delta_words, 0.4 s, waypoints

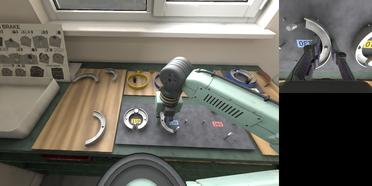R 99 452 256, 0 100 0, -100 0 3, 24. Base. Camera 490, 0 74 67, 100 0 0

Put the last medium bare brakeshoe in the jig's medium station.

R up 1 tipaway 0 open 11 B500500500
